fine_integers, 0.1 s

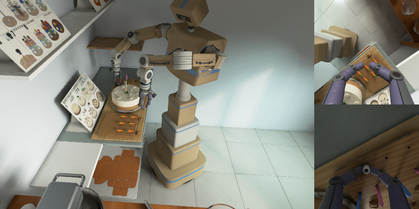R 395 -505 885, 0 0 -100, -88 -48 0, 12, tips 0 -15 146, 0 13 146. L 435 183 1121, 0 0 -100, 94 35 0, 12, tips 0 15 146, 0 -14 147. Base. Camera 835 1043 1893, -38 -68 -62, -88 47 3
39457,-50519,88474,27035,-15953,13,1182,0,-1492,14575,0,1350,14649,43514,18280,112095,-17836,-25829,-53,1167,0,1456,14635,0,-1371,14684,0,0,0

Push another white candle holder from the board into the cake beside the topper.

39430,-50554,88912,27034,-15951,11,0,0,-1090,14421,0,790,14472,43530,18302,112089,-17836,-25832,-58,1151,0,1455,14639,0,-1361,14689,-2,0,-1
